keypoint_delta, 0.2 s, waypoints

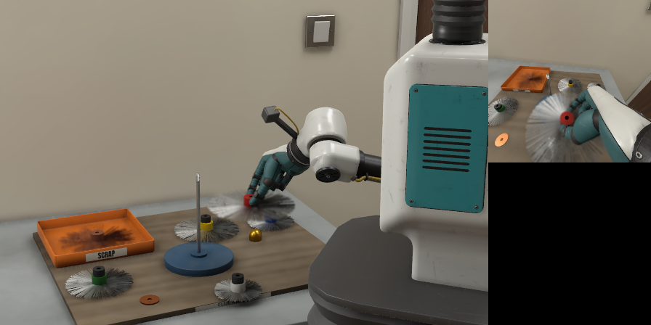R 19 516 1448, -52 85 -8, -15 0 99, 14, tips 15 26 124, 15 66 125, 6 45 63, -10 43 56, -22 42 51. Base. Camera 1468, 0 29 96, 100 0 0

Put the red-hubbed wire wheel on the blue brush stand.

R459460509505500495503500466t500509498i501491498m500500500r500501500l500500500 B500500500
